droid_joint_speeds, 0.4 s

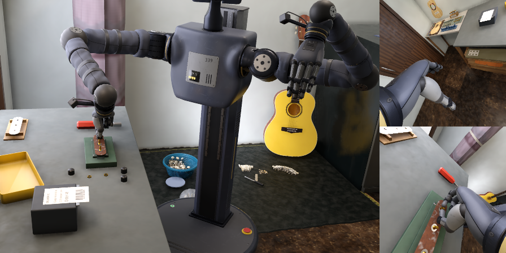R joints 100 36 -116 101 107 -104 -161, 429 -238 40, 0 0 -100, -74 -68 0, 2, tips 18 34 106, 18 57 108, 7 45 62, -10 43 56, -22 42 51. L joints 23 92 26 117 97 -99 29, 374 411 346, 0 0 -100, -100 0 0, 96, tips 15 12 123, 21 -106 124, 4 -106 125, -13 -107 122, -28 -104 102. Torso joints 586. Camera 1607 669 740, -83 -39 -40, -45 89 6

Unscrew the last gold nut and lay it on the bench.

[0.06, 0.01, 0.03, 0.03, 0.05, -0.07, -0.01, 0.99, 0.000, 0.000, 0.000, 0.000, 0.000, 0.000, 0.000, 0.000, 0.000, 0.000, 0.000, 0.000, 0.000, 0.000, 0.000, 0.00, -0.01, 0.00, 0.00, 0.00, -0.01, 0.00, 0.00, 0.000, 0.000, 0.000, 0.000, 0.000, 0.000, 0.000, 0.000, 0.000, 0.000, 0.000, 0.000, 0.000, 0.000, 0.000, 0.000]
